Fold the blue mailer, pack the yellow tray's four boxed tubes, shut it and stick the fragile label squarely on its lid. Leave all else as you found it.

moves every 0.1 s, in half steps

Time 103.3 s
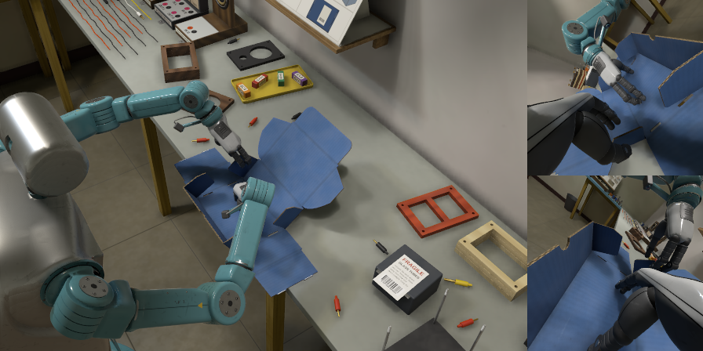C545 R485793503500600504472496596096t515487622i522606624m504607625e475765414 L480775539527593524434500575039t515480624i521427625m504426625e385746552

L510546510
L506524506
hold
hold
hold
Lt500495500i500505500m500505500
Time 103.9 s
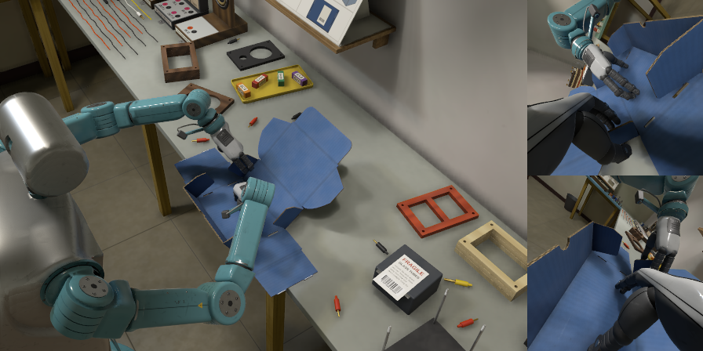C545 R485793503500600504472496596096t515487622i522606624m504607625e475765414 L481781540528593524435500576038t515480624i521427625m504426625e385749551

hold
Li500505500m500505500
Lt500496500i500505500m500505500
Li500505500m500505500
Lt500496500i500505500m500505500
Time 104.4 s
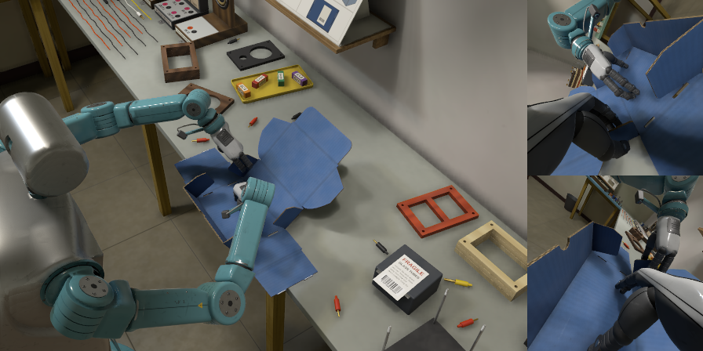C545 R485793503500600504472496596096t515487622i522606624m504607625e475765414 L481781540528593524435500576023t516473624i521435625m504435625e384749551

Lt500496500i500505500m500505500
Lt499496500i500505500m500505500
Rm500496501 Lt499496500i500505500m500505500
Lt500496500i500505500m500505500
Lt500496500i500506500m500505500
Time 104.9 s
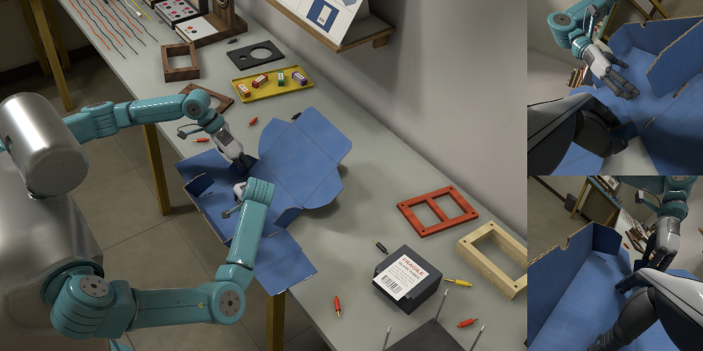C545 R485793503500600504472497596096t515487622i522606624m504607625e475764414 L481781540528593524435500576009t515467624i521443626m504443625e384749551

Lt500496500i500506500m500505500
Lt500496500i500506500m500505500
Lt500495500m500505500
Lt500496499i500504498m500502499
Lt502484494i499511495m500505497
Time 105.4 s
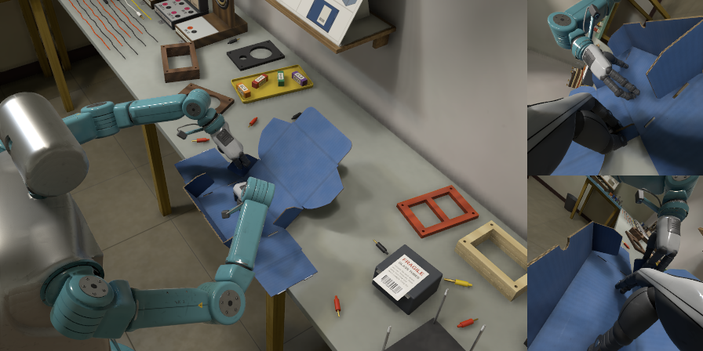C545 R485793503500600503472497596096t515487622i522606624m504607625e475764414 L481781540528593524435500576001t515464625i521449626m504447626e384749551

Lt503473487i498516491m500509494
Lt504470485i498518490m501511494
L495504497504500497500t504470486i497519491m501511494
Rm499495502 L482510488510502490500t504471486i497519491
L470518479513506484500
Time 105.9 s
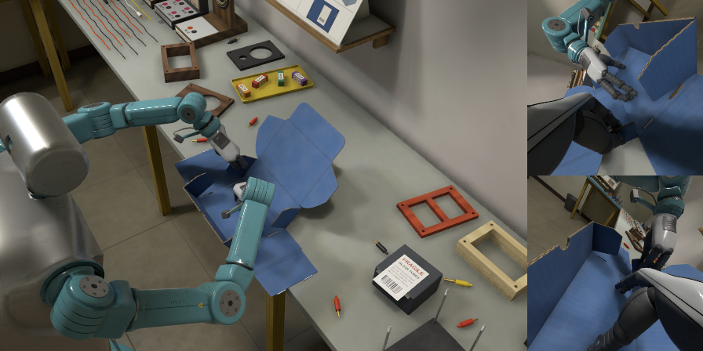C545 R485793503500600504471497596096t515487622i522606624m504607625e475764414 L479781538534590528436500577000t515462624i521451625m505448625e382750552

L465526476514506483500
L467532477513506484500
L471538482510506487500
Rm500495502 L478540486508504490500
L484542491505502496500
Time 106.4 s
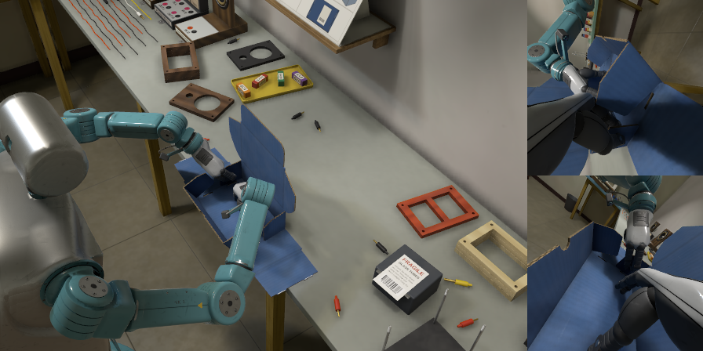C545 R485793503500600504471496596096t515487622i522606624m504606626e475765414 L472787533547581536440500580000t513462624i521451625m505449624e369756554

L491538495
L495534497498502503500t508471486i498520490m500509496
Rm500495501 Lt508471486
hold
L498528499499500506500
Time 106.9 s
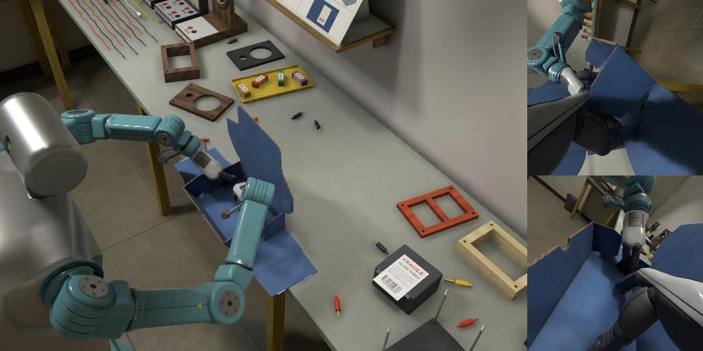C545 R485793503500600504471496596096t515488622i522606624m504606625e475765414 L471788533549579536440501580000t509462623i520451625m504449624e367757553

Rm501495501
hold
R500526500t500509503i500495501
R501510498t500515502i500489501m500492500
R499488497497500501500t500519502i500485501m500487500
R492452493501502494500t501517501i500488500
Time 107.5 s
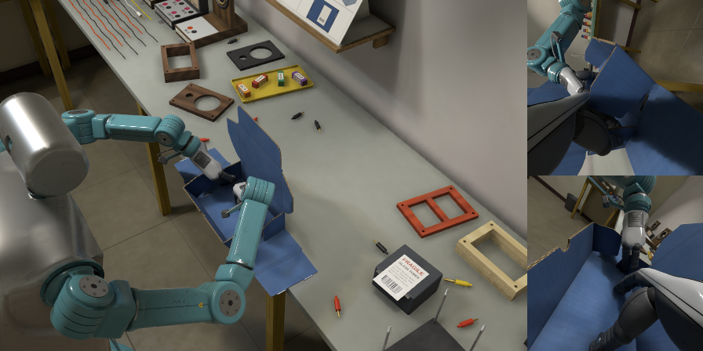C545 R485792503500600502472498596084t514498624i521594625m504599625e476764414 L471788533549579536440501580000t509462623i520451625m504449624e367757553

R483418490505502487500t501512500i500488500m500489500
R473406483507504483500t500511500i500488500m500488500
R463410480508504482500t500512500i500488500m500488500
R445436467507504483500t500506500i500495500m500488500
R427466458504502489500t500503500i500496500m500495500
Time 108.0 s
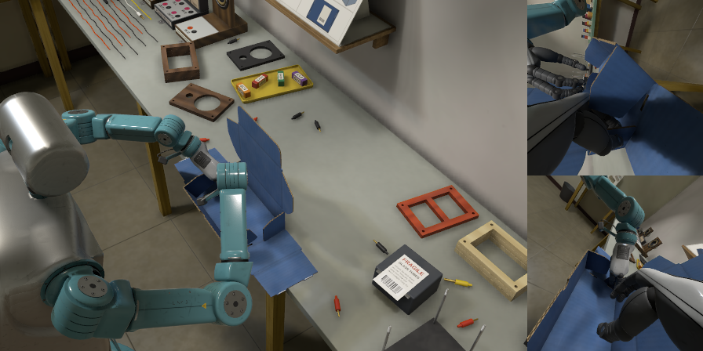C545 R476770498515598509474496597048t515516624i521577626m504580625e479761411 L471788533549579536440501580000t509462623i520451625m504449624e367757553

R415492451502502492500t500503500m500495500
R413504450501500494500t500507499i500494499
R413514452503500495500t500499500i500499500m500499500
R418526454502500497500t500499500i500501500m500499500
R446554470501500498500t500499500
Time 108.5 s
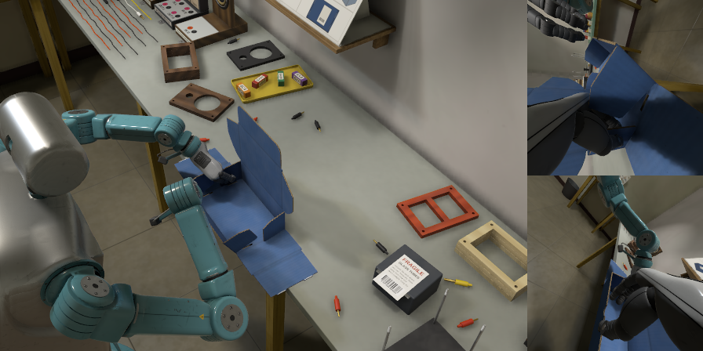C545 R453771485522597511475494597042t515518624i521574625m504576625e477768405 L471788533549579536440501580000t509462623i520451625m504449624e367757553

R479582488
R510572508
R531540519
R538512526
R538498523
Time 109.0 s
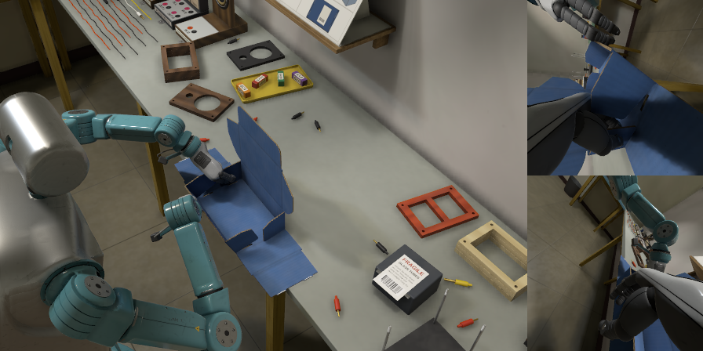C545 R455784486522597511475495597041t515519624i521575625m504575625e474773399 L471788533549579536440501580000t509462623i520451625m504449624e367757553

R533492523 L497528501503500499500
R532494520 L496528500508500493500
R522498514 L496528500510500490500
L496528500511500488500
L496528500513500489500
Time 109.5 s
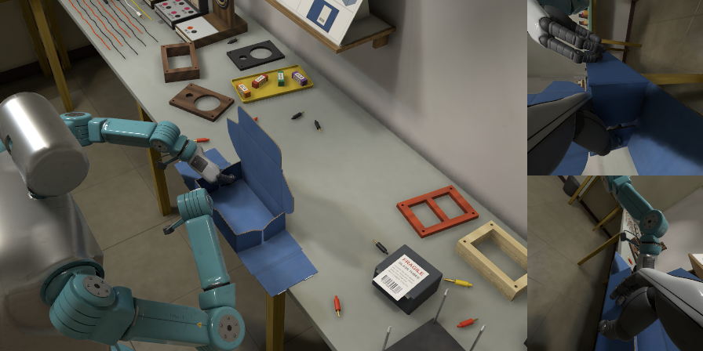C545 R461783490522597511474495596041t515519624i521575625m505574625e475771401 L471789533555573541440501580000t509462623i520451625m503449624e363760553

L497528501513500489500
L497528501512500486500
L497526501512500486500
Rm499502500 L497526501508500493500
Rm499503501
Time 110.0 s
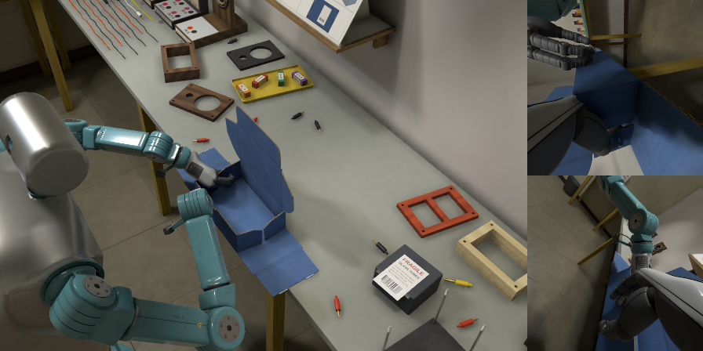C545 R461783490522597511474495596041t515519624i521575625m505574625e475771401 L471789533564560548440501580000t509462623i521452625m504449624e359764551

hold
hold
R502480492502504501500
R506458481504510505500m498503500
R526440478510520510500
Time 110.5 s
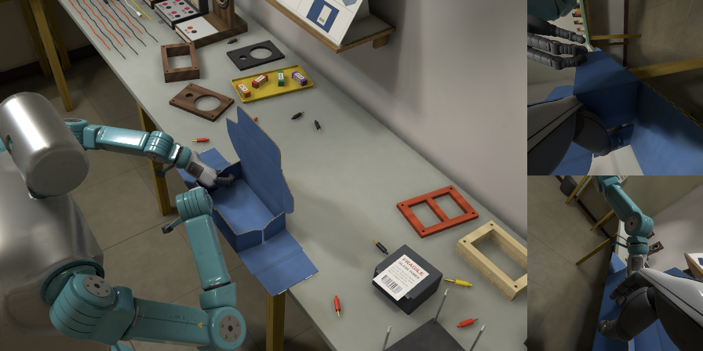C545 R461778488521597512477493597042t515519624i521575625m504576626e476770401 L471789533564561548440501580000t509462623i521452625m504449624e360764551

R548438479513528514500m499501500
R566450480517530514500m501499500
R573468479519530511500m501498500
R579482477521530507500
R582488477524530506500
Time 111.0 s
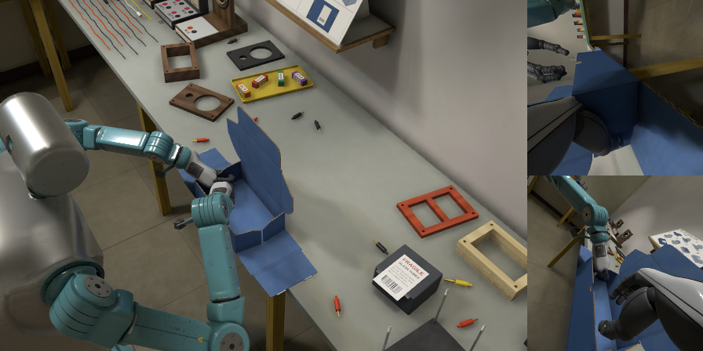C545 R477767482515596524505475597041t515519624i521575625m504575626e478769391 L471789533564560547440501580000t509462623i521452625m504449624e360764551

R582492477524528506500
R582492477524528506500
R582492477522530505500
R583494478522528505500
R589494483518522505500
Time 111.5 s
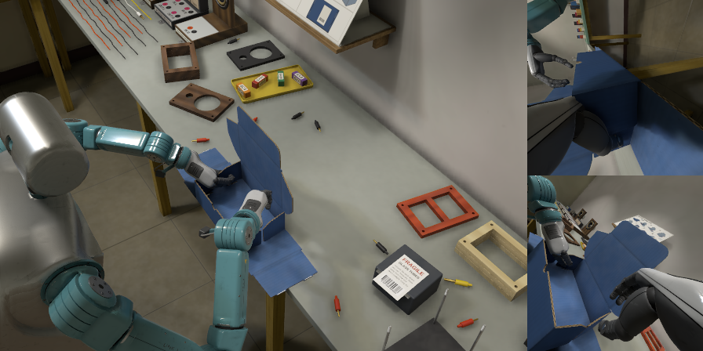C545 R499764476518590540530457585041t515519624i521575625m504575626e475773379 L471789533564560547440501580000t509462623i521452625m504449624e359764551

R594496491511514504500
R582496509506508501500
R558498519
R508500507m500501500
R464506482
